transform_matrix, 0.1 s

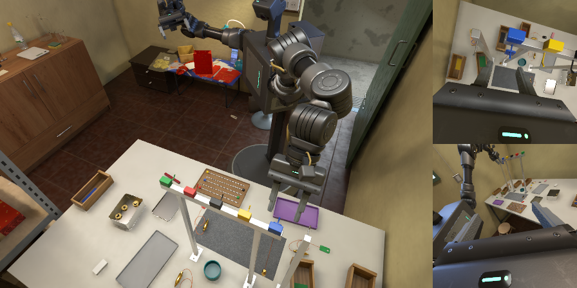R 470 -143 476, -11 97 -23, 99 8 -13, 110. L 362 809 419, 33 38 -87, 75 -66 0, 50. Base. Camera 560 1056 945, -14 -68 -72, -97 25 -5
right matrix: 0.106 0.988 -0.110 0.470 0.239 0.082 0.968 -0.143 0.965 -0.129 -0.228 0.476; gripper: 0.110
left matrix: 0.567 0.755 0.331 0.362 0.654 -0.656 0.377 0.809 0.501 0.003 -0.865 0.419; gripper: 0.050
base: 0.000 0.000 0.000

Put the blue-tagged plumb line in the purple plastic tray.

right matrix: 0.106 0.988 -0.110 0.470 0.239 0.082 0.968 -0.142 0.965 -0.129 -0.228 0.476
left matrix: 0.571 0.755 0.323 0.376 0.654 -0.656 0.377 0.823 0.497 -0.004 -0.868 0.411
